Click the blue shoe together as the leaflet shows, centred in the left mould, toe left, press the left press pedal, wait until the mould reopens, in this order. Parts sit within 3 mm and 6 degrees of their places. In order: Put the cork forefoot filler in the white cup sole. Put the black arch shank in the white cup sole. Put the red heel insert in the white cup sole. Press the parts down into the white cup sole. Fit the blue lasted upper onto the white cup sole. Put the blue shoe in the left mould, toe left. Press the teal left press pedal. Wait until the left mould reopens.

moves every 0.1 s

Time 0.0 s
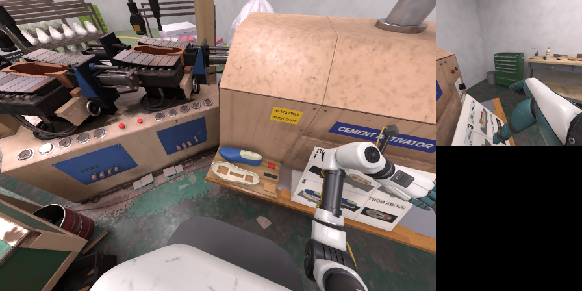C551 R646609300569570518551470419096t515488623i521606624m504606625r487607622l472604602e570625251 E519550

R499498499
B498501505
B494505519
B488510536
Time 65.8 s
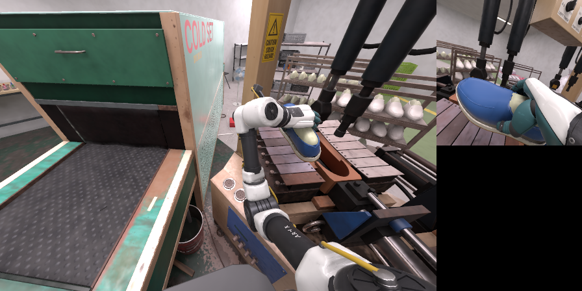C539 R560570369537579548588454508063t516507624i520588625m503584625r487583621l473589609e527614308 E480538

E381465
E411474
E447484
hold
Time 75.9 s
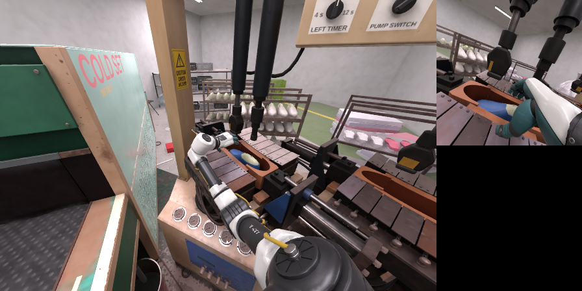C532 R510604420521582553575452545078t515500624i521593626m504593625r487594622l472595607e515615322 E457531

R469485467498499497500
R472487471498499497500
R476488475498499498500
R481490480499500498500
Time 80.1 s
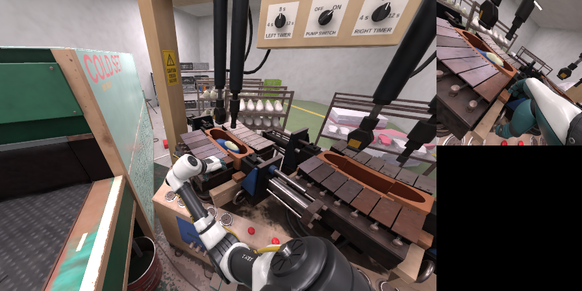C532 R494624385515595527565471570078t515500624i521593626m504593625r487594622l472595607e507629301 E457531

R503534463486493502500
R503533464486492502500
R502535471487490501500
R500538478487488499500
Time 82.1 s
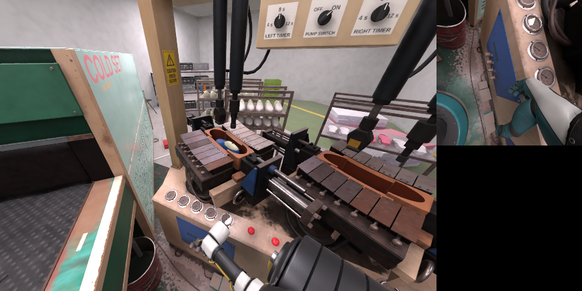C532 R503721340520591464475541588078t515500624i521593626m504593625r487594622l472595607e538641271 E457531

R520542481497489504500
R522540480497491504500
R524535481498493504500
R525531482499494503500
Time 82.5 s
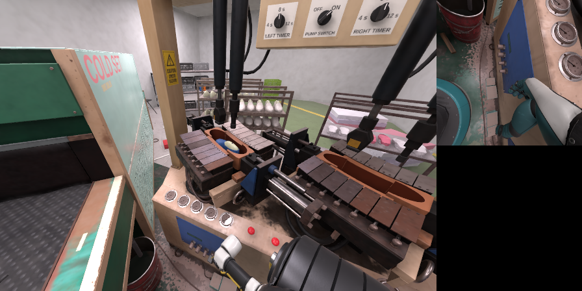C532 R513738332520590462461543582078t515500624i521593626m504593625r487594622l472595607e542640270 E457531

R521525485500495502500
R516519488500496502500
R509510493
hold
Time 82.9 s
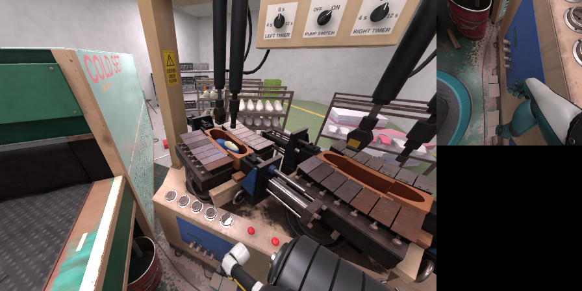C532 R519745328520591463456542580078t515500624i521593626m504593625r487594622l472595607e544640270 E457531

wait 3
R499499500
hold
hold
R499499500
hold
hold
Rt505503501i501503499
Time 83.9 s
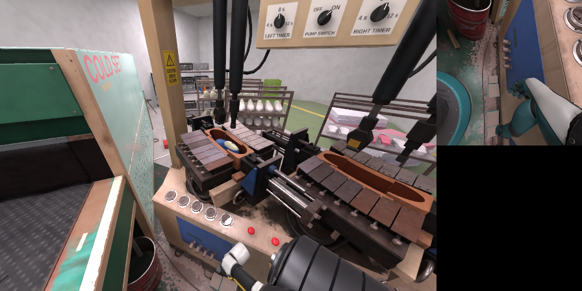C532 R519745328520591463456542580078t515500624i521594625m504593625r487594622l472595607e544640270 E457531

Rt532521500i502514496m500510501r500504500
Rt554548487i504535485m500530497r499516498l498505498
Rt551571468i504539479m501544489r497536488l494513493
Rt518579454i504533478m501546478r496541480l489524482
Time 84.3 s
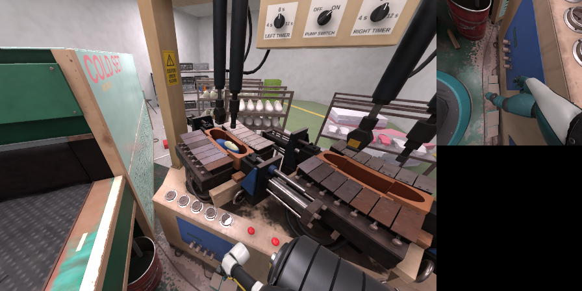C532 R519745328520591463456542580060t575556606i525630609m504631620r486620616l469604603e544640270 E457531

Rt488562460m501530480r496532480l490523480
Rt479534478i501508492
Rt486512494i501501499m500503497l497509489
Rt497496507i501494506m500475517r500491507l499500500
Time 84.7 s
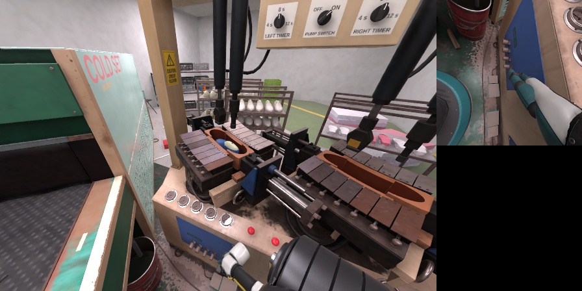C532 R519745328520591463456542580029t558603575i527642599m504651604r482643600l461621587e544640270 E457531

Rt494489513i502483515m500419518r503445522l502479514
Rt486483516i503478517m501393479r507403497l511435512
Rt475482512i502479514m501419442r507409455l517419478
Rt482487506r510450441l513442452
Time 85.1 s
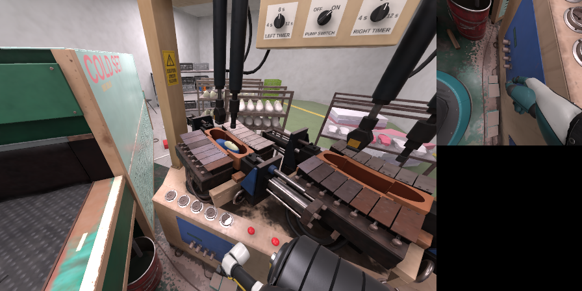C532 R519745328520591463456542580000t538584593i530618618m505540579r492539585l472543588e544640270 E457531

Rt489495501i499489505r503490460l508479456
Rt497497500m500501493r499499489l503500480
Rt498497502r499501495
R499500500t500497503
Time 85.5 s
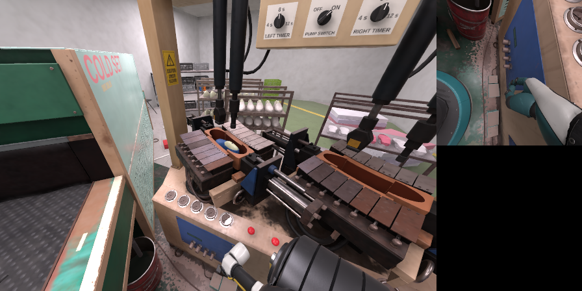C532 R519745328520591463456542580000t532579594i529610621m505541564r490537560l478537555e544640270 E457531

R499502500t501498501
R499505500t500499500l500500499e500506501
R499508500t500500499e502511500
R499512500e502515500
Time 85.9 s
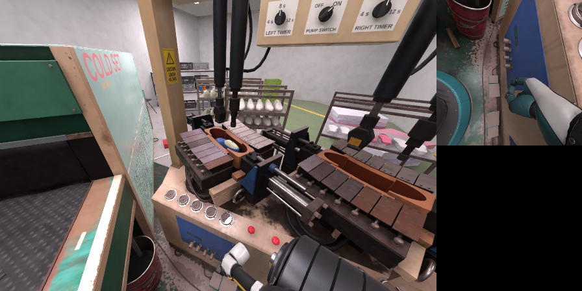C532 R519746328520591463456542580000t532578595i529610621m505541564r490538559l478537554e544639271 E457531

R500513500e502517500
R500517500e501519501
R500520499e500521502
R499523499e497521503
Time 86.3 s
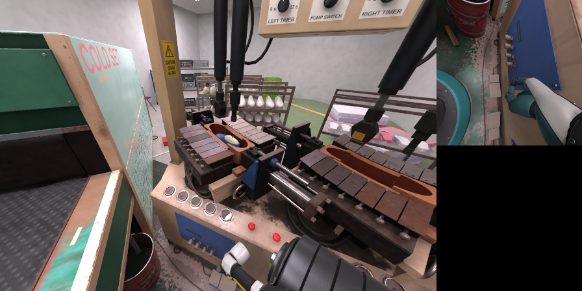C532 R520746327520591463456542580000t533578595i529610621m505541564r490538559l478537554e544639270 E457531

R499522500e497520503
R499519500e499520502
R500517500e501520501
R500517499e501520501
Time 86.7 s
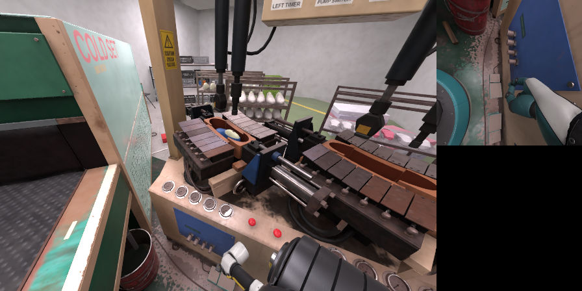C533 R521747326520591463456542580000t533578595i529610621m505541564r490538559l478537554e545639269 E457531

R500517499499500500500e502520500
R499519499e501521501
R500521500e500522501
R500520500e500522501
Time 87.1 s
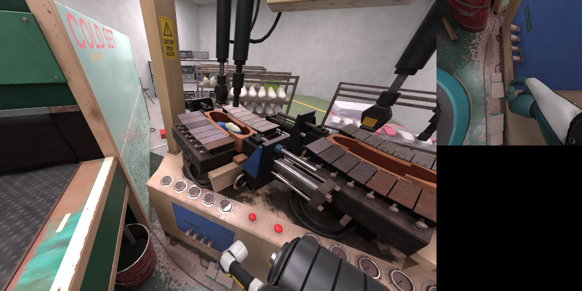C534 R523746324520590462456543579000t533578595i529610621m505541564r490538559l478537554e547638268 E457531

R500518500e501521500
R500518499500500499500e501520499
R500520499e500521500
R500520499e501522500
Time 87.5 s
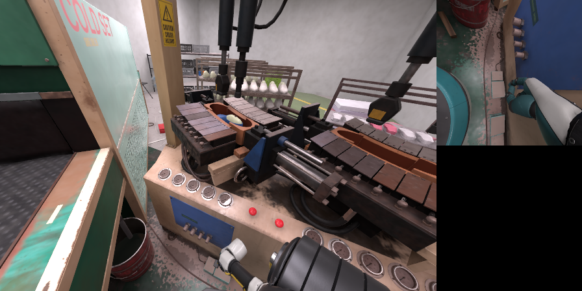C535 R526746321521590462457543579000t533578595i529610621m505541564r490538559l478537554e550637265 E457531

R500520500e501521501
R500519500e501520501
R500519500e501520501
R500519499e502520500
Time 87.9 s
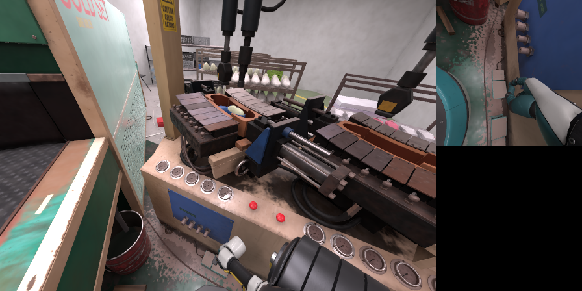C536 R529745318521590462457543579000t533578595i529610621m505541564r490538559l478537554e553637262 E457531

R500520499e500521501
R500520499e500521501
R500519499e501521501
R500518499e502520501
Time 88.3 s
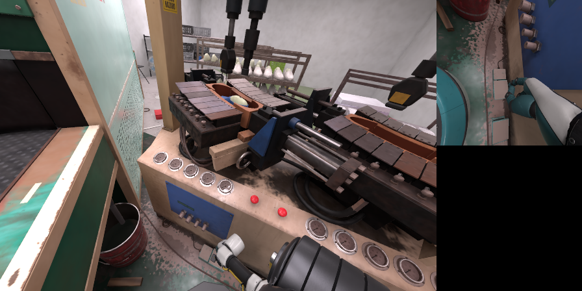C538 R533743314521590462457543579000t533578595i529610621m505541564r490538559l478537554e557636258 E457531

R500518499e502520501
R500518500e502521501
R500520500e501521501
R500520499e501521501
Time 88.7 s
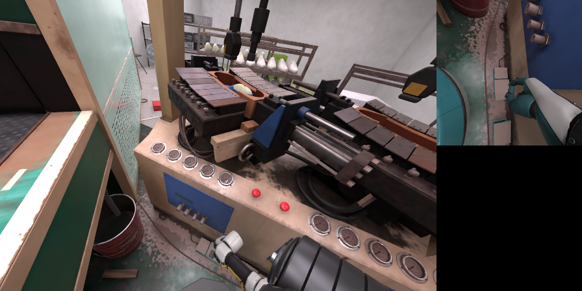C540 R537742309520590462458543580000t533578595i529610621m505541564r490538559l478537554e562634253 E457531

R500520499e501521501
R500519500e501521501
R500518500e502521501
R500518499e502521501
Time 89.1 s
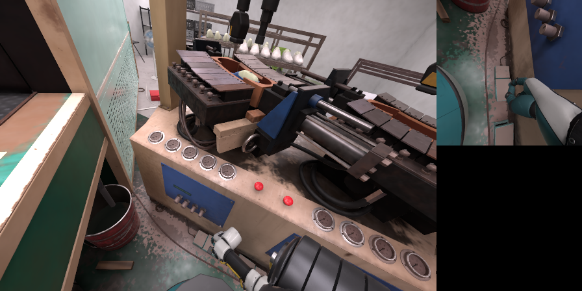C542 R542739305520590462458543580000t533578595i529610621m505541564r490538559l478537554e567632248 E457531

R500519499e502521501
R500520499e501522501
R499518500e502521501
R499517500e502521501
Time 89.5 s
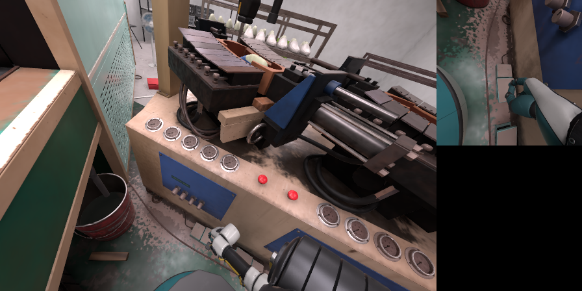C544 R547736299520590462459543580000t533578595i529610621m505541564r490538559l478537554e572629243 E457531

R500519500e502521501
R500519500e502521502
R500517500e503521501
R500517500e504521501
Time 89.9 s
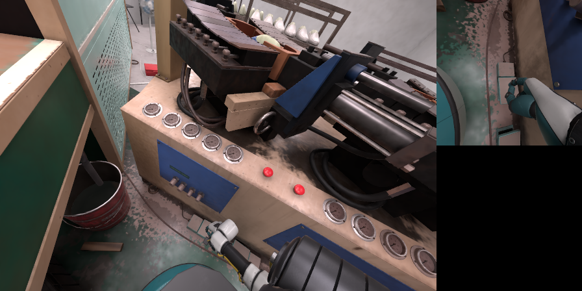C546 R552731293519590462460543581000t533578595i529610621m505541564r490538559l478537554e578625237 E457531

R500516500e505521501
R499513501e506519500
R499510500e505516500
R499508500e502511501
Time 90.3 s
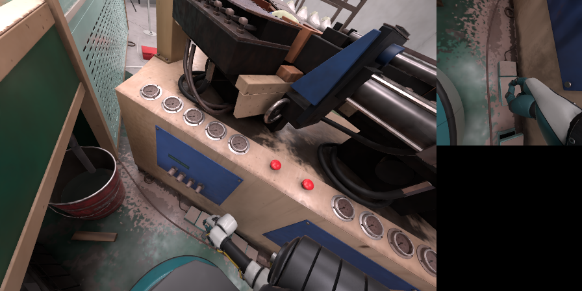C548 R557725287519590461461543581000t533578595i529610621m505541564r490538559l478537554e585620230 E457531

R499504501501500501500e500506502
R499501501e500502501
R500500500
hold
hold
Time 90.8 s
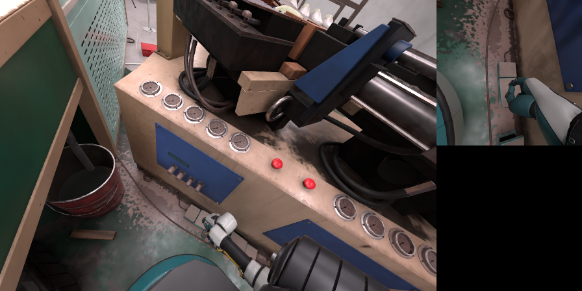C548 R557724288518591462460542582000t533578595i529610621m505541564r490538559l478537554e585620229 E457531

hold
R507508498
R514518498
R519526499
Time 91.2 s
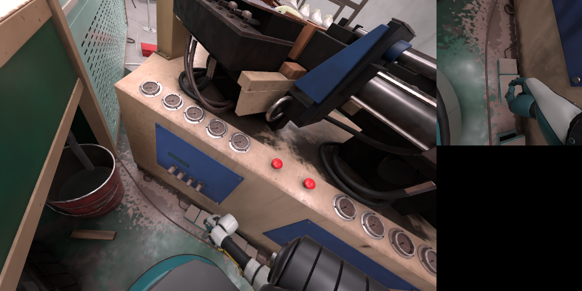C548 R561729287518591462460542582000t533578595i529610621m505541564r490538559l478537554e585621231 E457531

R521529499
R520528499500500499500
R516524499
R510519499
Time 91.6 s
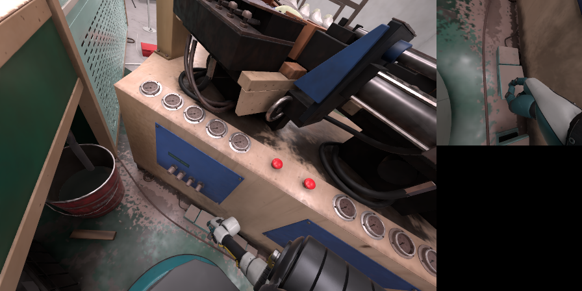C548 R568741287519590461461543581000t533578595i529610621m505541564r490538559l478537554e580624237 E457531

R506515498
R502513499
R501513500
R500512500
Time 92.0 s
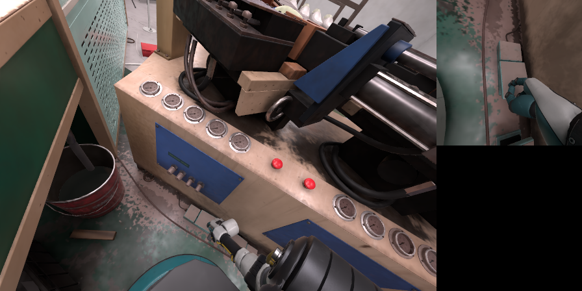C548 R569748287518591462461542582000t533578595i529608622m505541564r490538559l478537554e574627242 E457531

R500511499
R500507498i500503499
hold
Ri501504499
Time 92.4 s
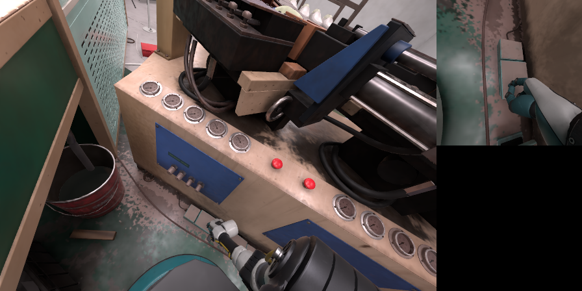C548 R569750287518591463460542582000t533578595i528607622m505541564r490538559l478537554e571628245 E457531

R500499498i501505498
R499490499
R499479499i501506498
R500470499i501505498
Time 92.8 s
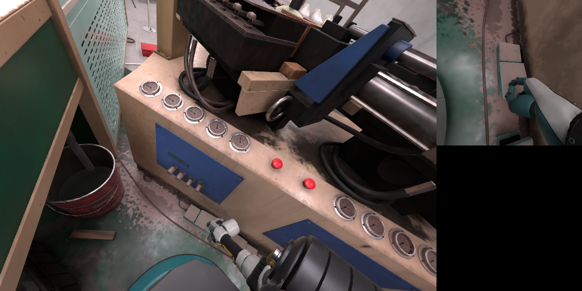C548 R569744287518591462461542582000t533578595i529612621m505541564r490538559l478537554e576626241 E457531

R500465499
R500462499i500498501
R500463499
R500468499
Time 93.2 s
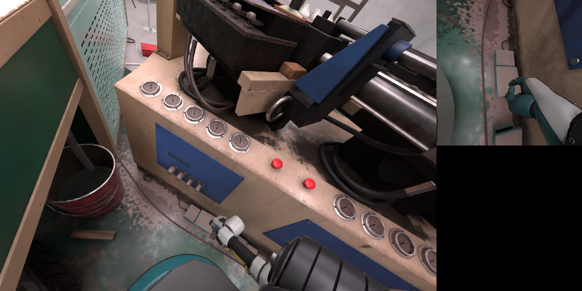C548 R569729287519591462461542582000t533578595i529611621m505541564r490538559l478537554e588619233 E457531

R500474499i500499500
R500484499i500499500
hold
hold
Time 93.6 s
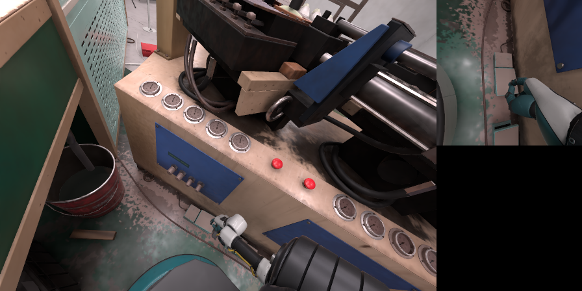C548 R569724287519591462461543582000t533578595i529610621m505541564r490538559l478537554e593616231 E457531

hold
hold
hold
R501498500
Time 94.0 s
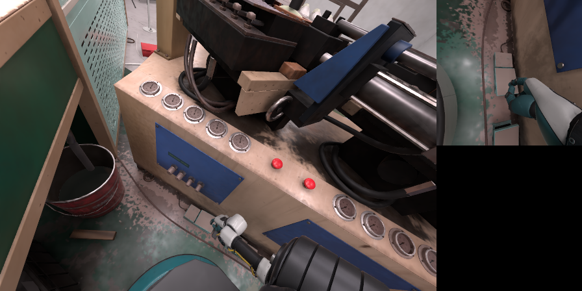C548 R569724287519590462461543582000t533578595i529610621m505541564r490538559l478537554e593616231 E457531

R502498500
hold
hold
hold
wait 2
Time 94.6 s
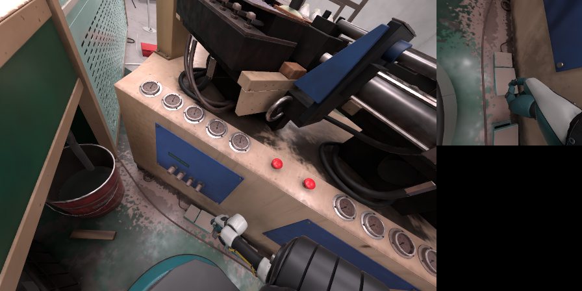C548 R570724287519590462461543581000t533578595i529610621m505541564r490538559l478537554e593616231 E457531

R499495500e499498501
R499491501e498494500
R499488501501500501500e498490500
R499486500e497488500
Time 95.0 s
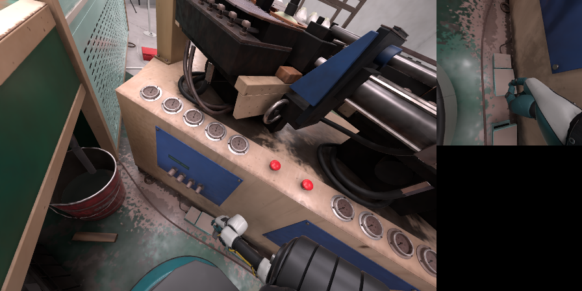C547 R567725290518591462460542582000t533578595i529610621m505541564r490538559l478537554e592617233 E457531

R499483500e497485500
R499479501e497482500
R500476500e498480499
R499474499e499479498
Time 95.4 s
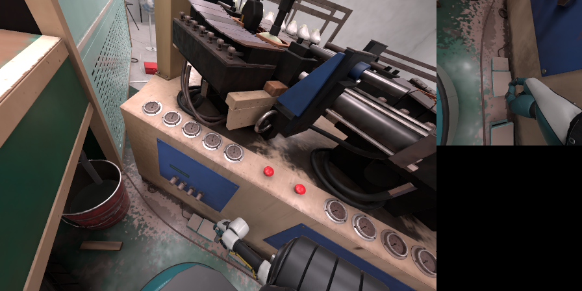C545 R562729296518591463459542581000t533578595i529610621m505541564r490538559l478537554e587621239 E457531

R499473499e500478498
R500475500e499479499
R500478500e497480499
R500480499e496481499
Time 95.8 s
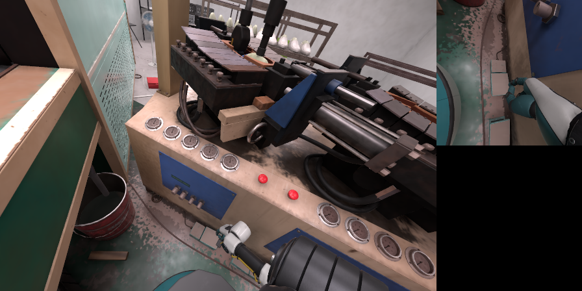C543 R556732302519591463458542581000t533578595i529610621m505541564r490538559l478537554e582625245 E457531

R500479500e497480500
R500478500e498480500
R500477500e499480499
R501479499e498481499
